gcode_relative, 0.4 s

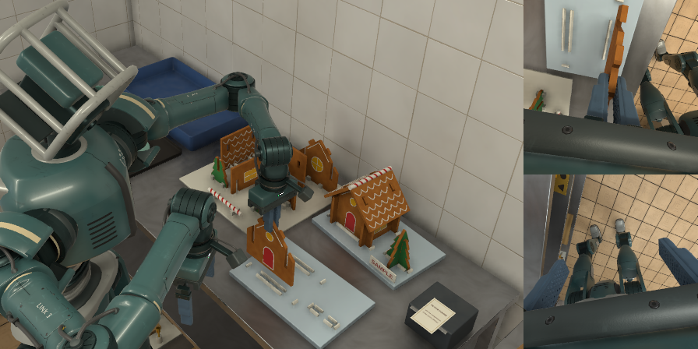R 336 -108 1170, 0 0 -100, 0 -100 0, 110. L 396 220 1073, 0 0 -100, -54 -84 1, 8. Base. Camera 634 -852 2061, -19 77 -61, 97 26 2

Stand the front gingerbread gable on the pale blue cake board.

T2 G91 G1 X-0.2 Y-7.6 Z-20.2 A0.0 B0.0 C0.0 S8.0
